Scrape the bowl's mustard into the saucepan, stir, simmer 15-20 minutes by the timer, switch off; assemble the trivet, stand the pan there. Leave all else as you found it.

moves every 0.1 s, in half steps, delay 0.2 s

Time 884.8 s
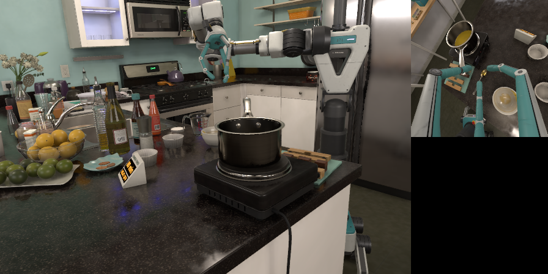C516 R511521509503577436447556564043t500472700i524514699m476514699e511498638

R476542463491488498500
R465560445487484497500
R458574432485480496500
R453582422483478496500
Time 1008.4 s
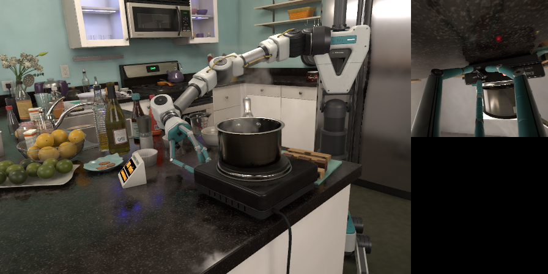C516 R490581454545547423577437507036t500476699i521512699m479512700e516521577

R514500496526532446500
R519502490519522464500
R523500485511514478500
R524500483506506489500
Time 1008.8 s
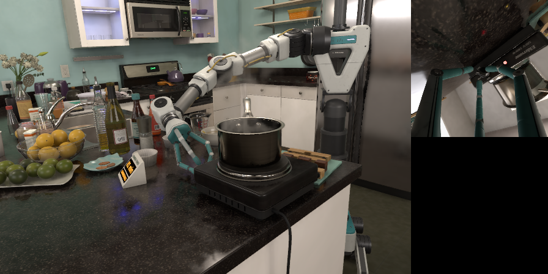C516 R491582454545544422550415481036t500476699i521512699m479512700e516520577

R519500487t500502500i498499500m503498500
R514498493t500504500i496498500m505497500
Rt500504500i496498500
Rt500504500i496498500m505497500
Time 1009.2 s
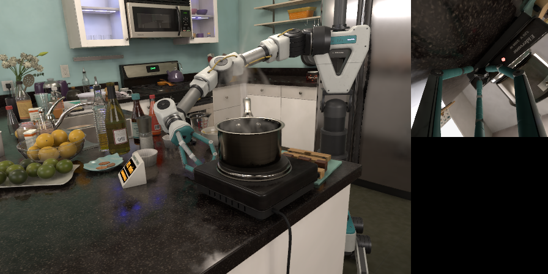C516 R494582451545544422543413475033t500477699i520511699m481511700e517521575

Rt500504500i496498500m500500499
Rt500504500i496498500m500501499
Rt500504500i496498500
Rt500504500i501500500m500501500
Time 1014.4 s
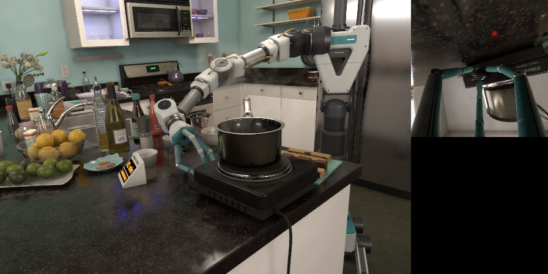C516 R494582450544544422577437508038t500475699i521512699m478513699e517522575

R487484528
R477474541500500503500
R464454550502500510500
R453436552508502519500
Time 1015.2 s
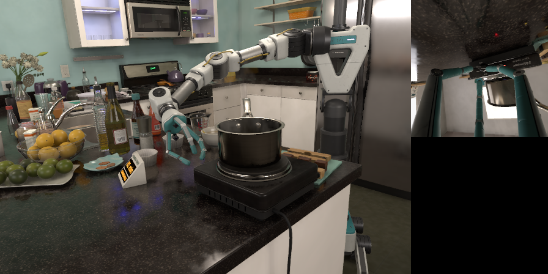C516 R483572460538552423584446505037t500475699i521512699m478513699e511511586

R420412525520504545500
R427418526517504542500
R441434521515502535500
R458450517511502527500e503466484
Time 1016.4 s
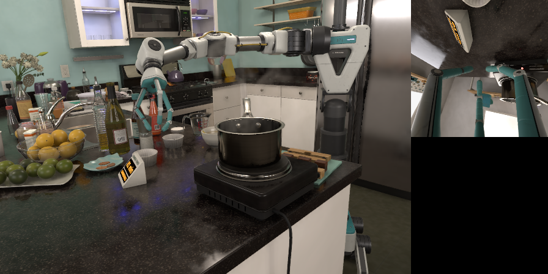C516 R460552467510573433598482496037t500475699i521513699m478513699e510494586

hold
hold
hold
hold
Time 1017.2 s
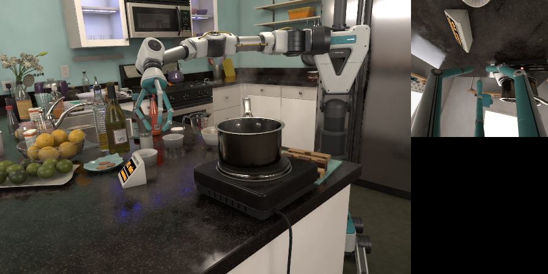C516 R460552467510573433598482496037t500475699i521513699m478513699e510494586

hold
hold
hold
hold
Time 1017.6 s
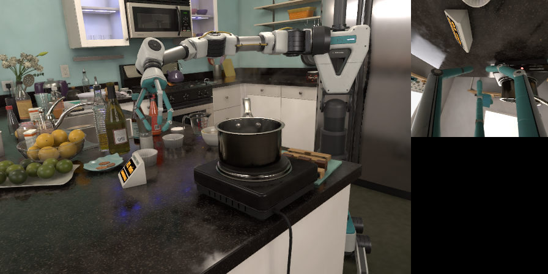C516 R460552467510573433598482496037t500475699i521513699m478513699e510494586

hold
hold
hold
hold
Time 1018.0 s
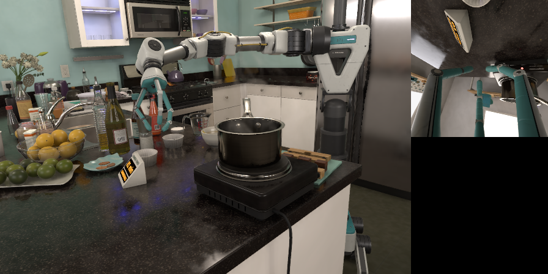C516 R460552467510573433598482496037t500475699i521513699m478513699e510494586

hold
hold
hold
hold
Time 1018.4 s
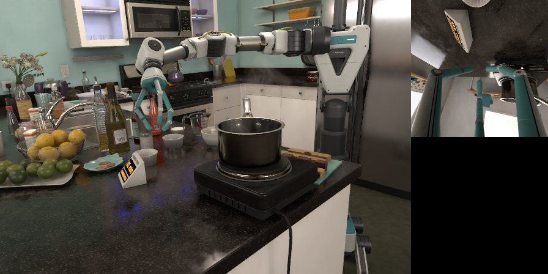C516 R460552467510573433598482496037t500475699i521513699m478513699e510494586

hold
hold
hold
hold
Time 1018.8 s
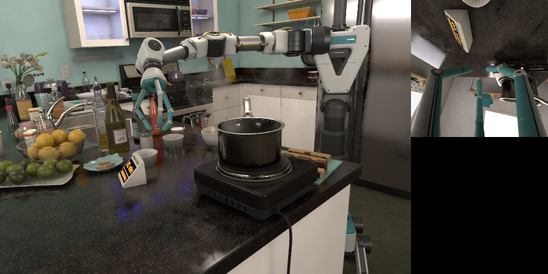C516 R460552467510573433598482496037t500475699i521513699m478513699e510494586

hold
hold
hold
hold
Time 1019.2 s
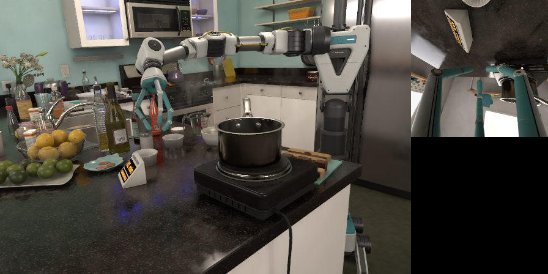C516 R460552467510573433598482496037t500475699i521513699m478513699e510494586

hold
hold
hold
hold
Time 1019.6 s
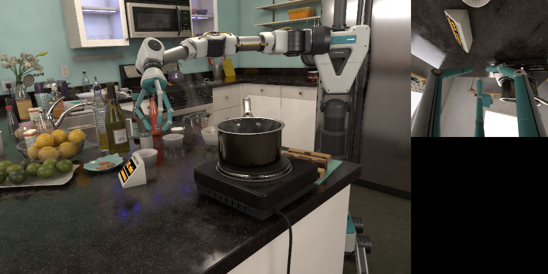C516 R460552467510573433598482496037t500475699i521513699m478513699e510494586

hold
hold
hold
hold
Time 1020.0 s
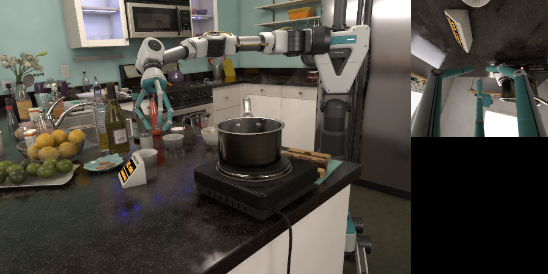C516 R460552467510573433598482496037t500475699i521513699m478513699e510494586

hold
hold
hold
hold
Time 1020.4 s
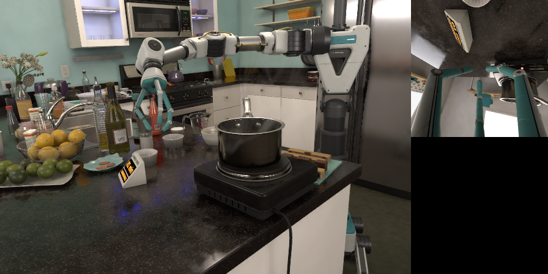C516 R460552467510573433598482496037t500475699i521513699m478513699e510494586

hold
hold
hold
hold
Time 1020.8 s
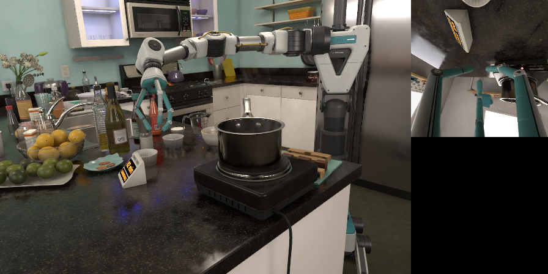C516 R460552467510573433598482496037t500475699i521513699m478513699e510494586

hold
hold
hold
hold
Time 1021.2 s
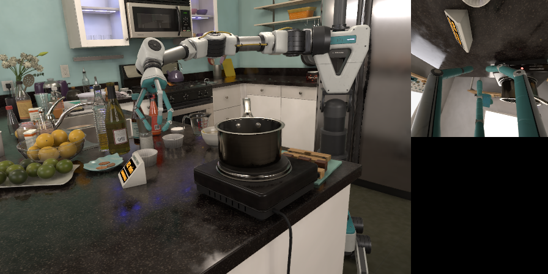C516 R460552467510573433598482496037t500475699i521513699m478513699e510494586

hold
hold
hold
hold
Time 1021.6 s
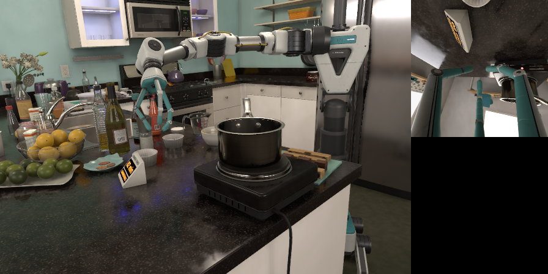C516 R460552467510573433598482496037t500475699i521513699m478513699e510494586

hold
hold
hold
hold
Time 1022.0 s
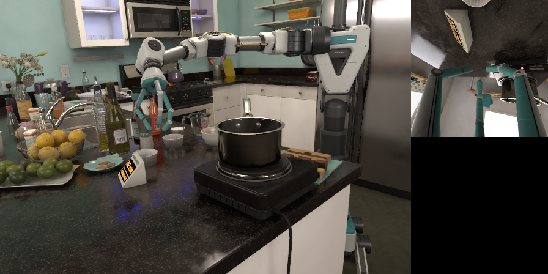C516 R460552467510573433598482496037t500475699i521513699m478513699e510494586

hold
hold
hold
hold
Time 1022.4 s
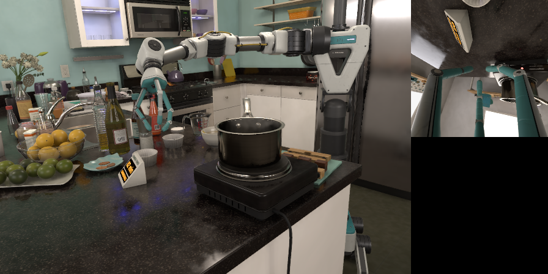C516 R460552467510573433598482496037t500475699i521513699m478513699e510494586

hold
hold
hold
hold
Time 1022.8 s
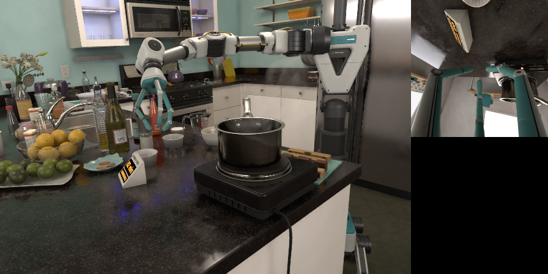C516 R460552467510573433598482496037t500475699i521513699m478513699e510494586

hold
hold
hold
hold
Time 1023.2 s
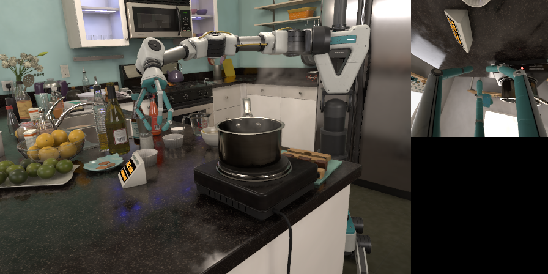C516 R460552467510573433598482496037t500475699i521513699m478513699e510494586

hold
hold
hold
hold
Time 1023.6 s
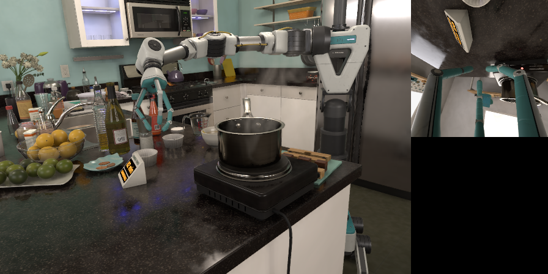C516 R460552467510573433598482496037t500475699i521513699m478513699e510494586

hold
hold
hold
hold
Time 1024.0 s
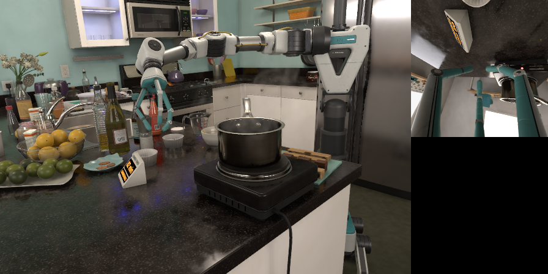C516 R460552467510573433598482496037t500475699i521513699m478513699e510494586

hold
hold
hold
hold
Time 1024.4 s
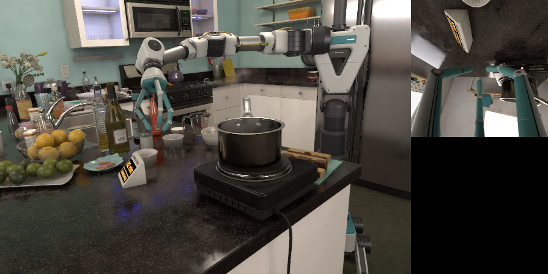C516 R460552467510573433598482496037t500475699i521513699m478513699e510494586

hold
hold
hold
hold
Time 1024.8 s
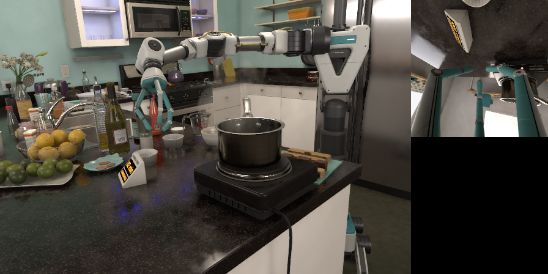C516 R460552467510573433598482496037t500475699i521513699m478513699e510494586

hold
hold
hold
hold
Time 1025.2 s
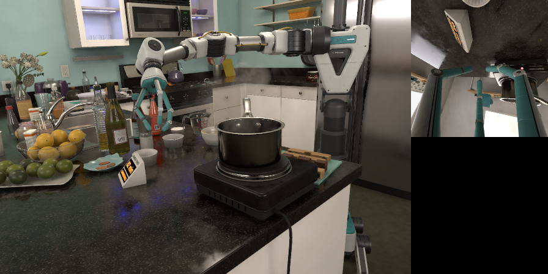C516 R460552467510573433598482496037t500475699i521513699m478513699e510494586

hold
hold
hold
hold
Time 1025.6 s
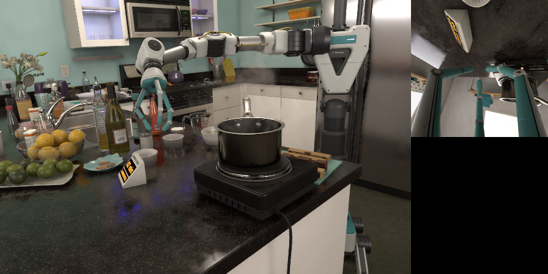C516 R460552467510573433598482496037t500475699i521513699m478513699e510494586

hold
hold
hold
hold
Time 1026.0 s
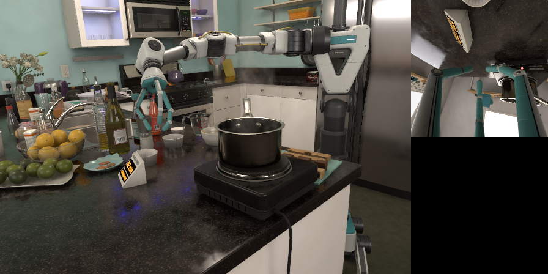C516 R460552467510573433598482496037t500475699i521513699m478513699e510494586

hold
hold
hold
hold
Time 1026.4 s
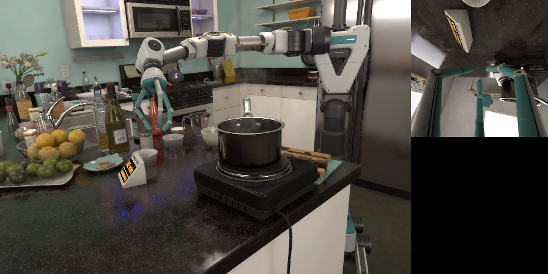C516 R460552467510573433598482496037t500475699i521513699m478513699e510494586

hold
hold
hold
hold
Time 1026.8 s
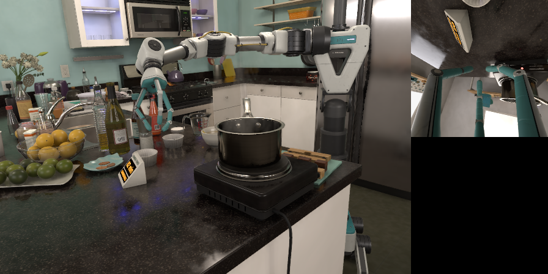C516 R460552467510573433598482496037t500475699i521513699m478513699e510494586

hold
hold
hold
hold
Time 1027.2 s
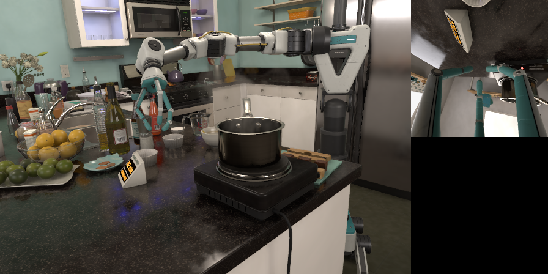C516 R460552467510573433598482496037t500475699i521513699m478513699e510494586

hold
hold
hold
hold
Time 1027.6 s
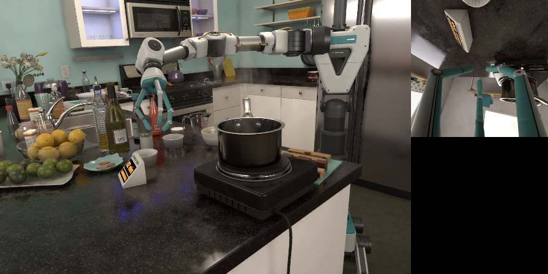C516 R460552467510573433598482496037t500475699i521513699m478513699e510494586

hold
hold
hold
hold
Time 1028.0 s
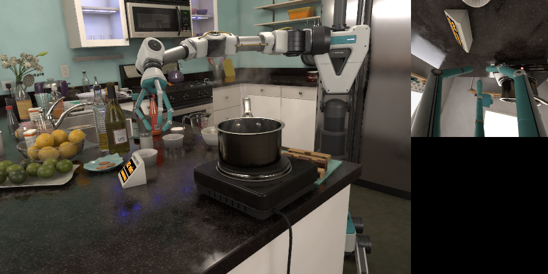C516 R460552467510573433598482496037t500475699i521513699m478513699e510494586

hold
hold
hold
hold
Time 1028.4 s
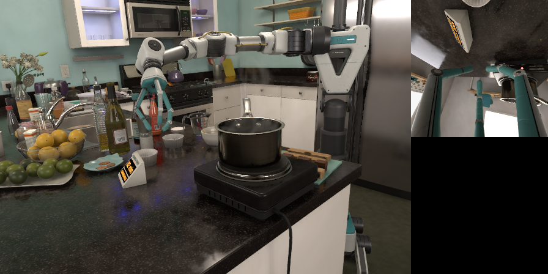C516 R460552467510573433598482496037t500475699i521513699m478513699e510494586

hold
hold
hold
hold
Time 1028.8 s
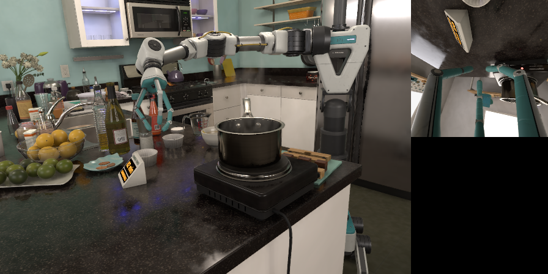C516 R460552467510573433598482496037t500475699i521513699m478513699e510494586

hold
hold
hold
hold
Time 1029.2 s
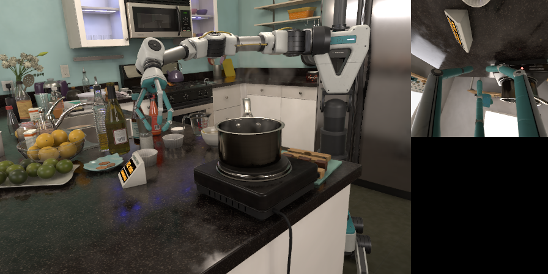C516 R460552467510573433598482496037t500475699i521513699m478513699e510494586

hold
hold
hold
hold
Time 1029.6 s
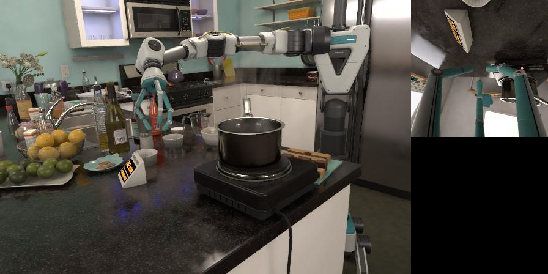C516 R460552467510573433598482496037t500475699i521513699m478513699e510494586

hold
hold
hold
hold
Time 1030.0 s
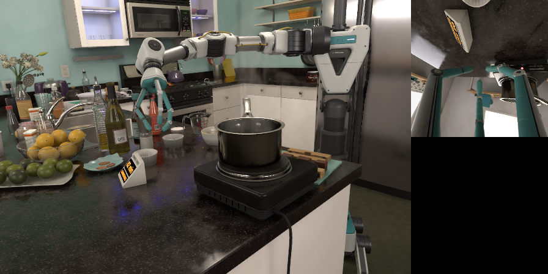C516 R460552467510573433598482496037t500475699i521513699m478513699e510494586

hold
hold
hold
hold
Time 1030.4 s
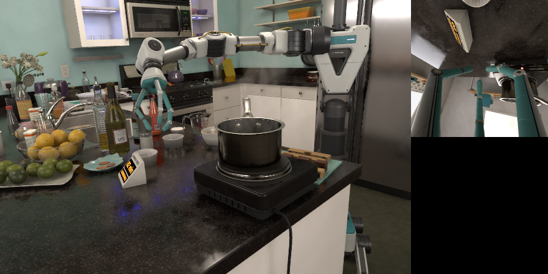C516 R460552467510573433598482496037t500475699i521513699m478513699e510494586

hold
hold
hold
hold
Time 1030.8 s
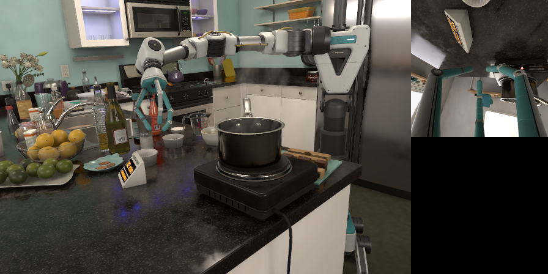C516 R460552467510573433598482496037t500475699i521513699m478513699e510494586

hold
hold
hold
hold
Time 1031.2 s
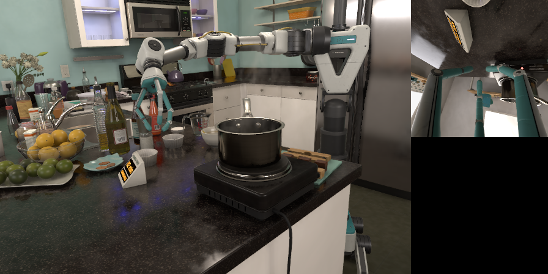C516 R460552467510573433598482496037t500475699i521513699m478513699e510494586

hold
hold
hold
hold
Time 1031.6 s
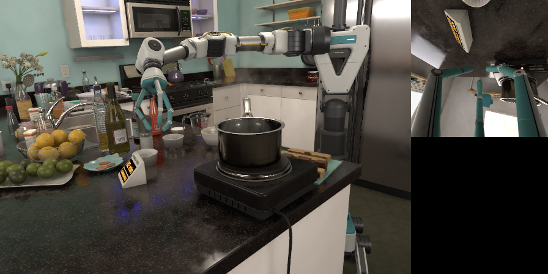C516 R460552467510573433598482496037t500475699i521513699m478513699e510494586

hold
hold
hold
hold
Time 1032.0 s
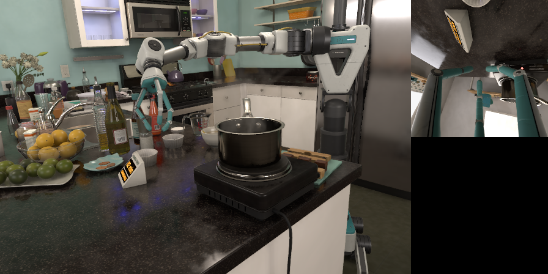C516 R460552467510573433598482496037t500475699i521513699m478513699e510494586

hold
hold
hold
hold
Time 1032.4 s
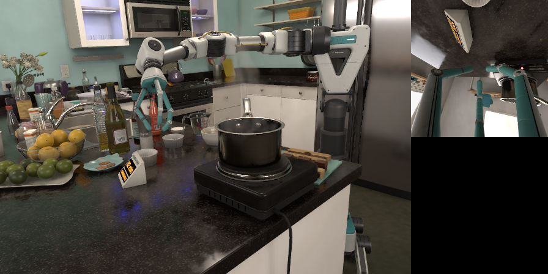C516 R460552467510573433598482496037t500475699i521513699m478513699e510494586

hold
hold
hold
hold
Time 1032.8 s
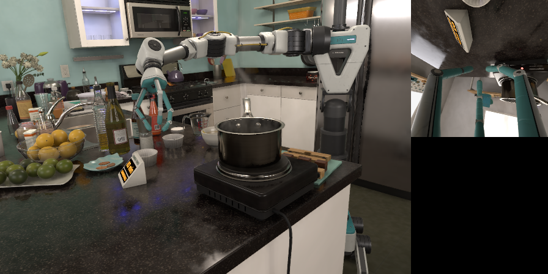C516 R460552467510573433598482496037t500475699i521513699m478513699e510494586

hold
hold
hold
hold
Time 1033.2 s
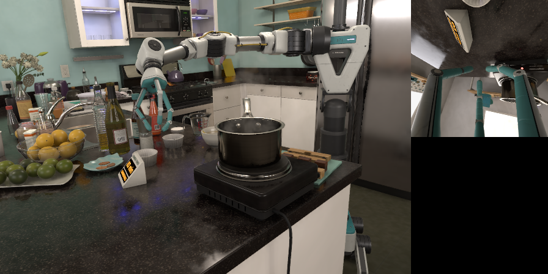C516 R460552467510573433598482496037t500475699i521513699m478513699e510494586

hold
hold
hold
hold
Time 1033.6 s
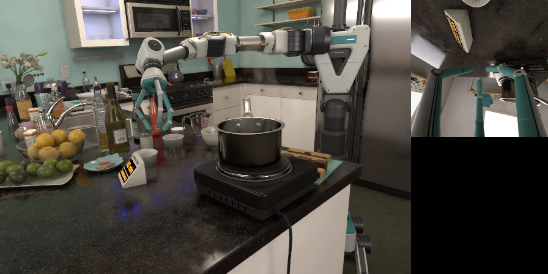C516 R460552467510573433598482496037t500475699i521513699m478513699e510494586

hold
hold
hold
hold
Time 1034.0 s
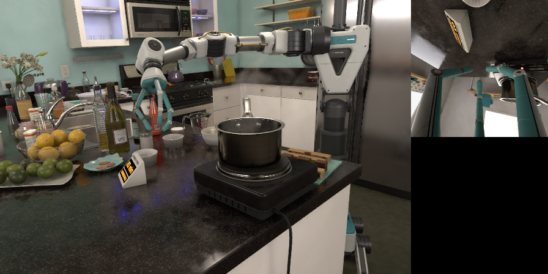C516 R460552467510573433598482496037t500475699i521513699m478513699e510494586

hold
hold
hold
hold
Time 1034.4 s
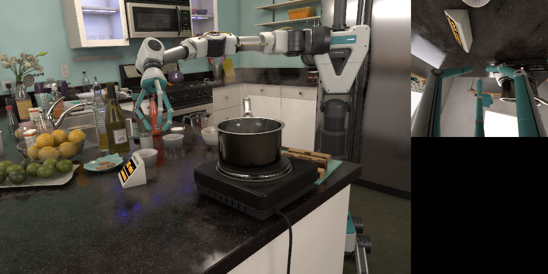C516 R460552467510573433598482496037t500475699i521513699m478513699e510494586

hold
hold
hold
hold
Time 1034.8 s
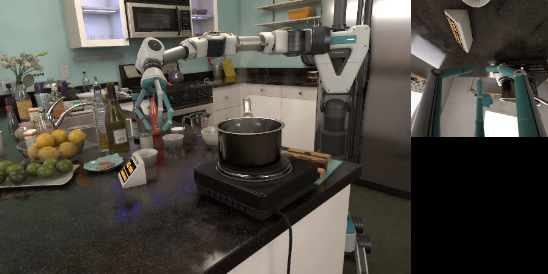C516 R460552467510573433598482496037t500475699i521513699m478513699e510494586

hold
hold
hold
hold
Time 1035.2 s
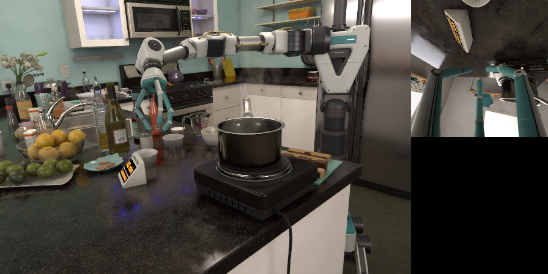C516 R460552467510573433598482496037t500475699i521513699m478513699e510494586

hold
hold
hold
hold
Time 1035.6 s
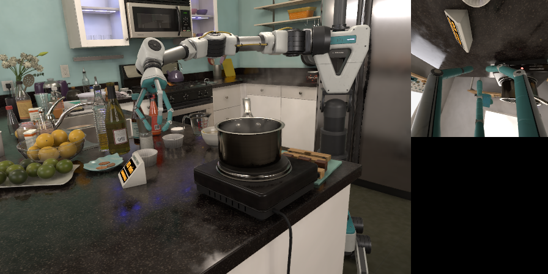C516 R460552467510573433598482496037t500475699i521513699m478513699e510494586

hold
hold
hold
hold
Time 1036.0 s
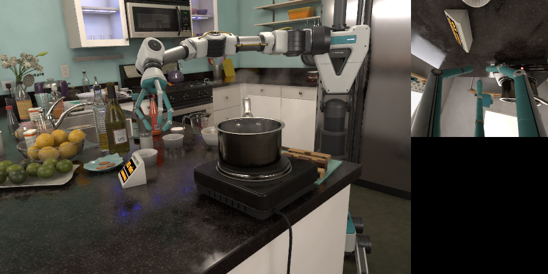C516 R460552467510573433598482496037t500475699i521513699m478513699e510494586

hold
hold
hold
hold
